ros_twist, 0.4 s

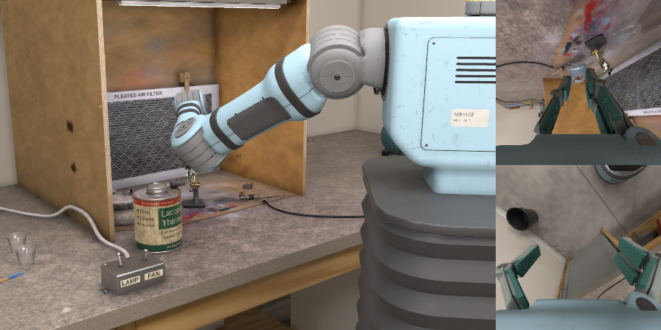R 521 -387 1067, 0 0 -100, 0 100 0, 120. L 527 505 1023, 72 -4 -69, 25 95 21, 25. Camera -885 245 1353, 97 11 -23, 11 -99 0

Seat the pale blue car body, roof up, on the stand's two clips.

right_twist: {linear: {x: 0.000, y: 0.000, z: 0.000}, angular: {x: 0.00, y: 0.00, z: 0.00}}
right_gripper: {position: 0.120}
left_twist: {linear: {x: 0.173, y: 0.112, z: 0.014}, angular: {x: 0.01, y: -0.08, z: 0.52}}
left_gripper: {position: 0.020}
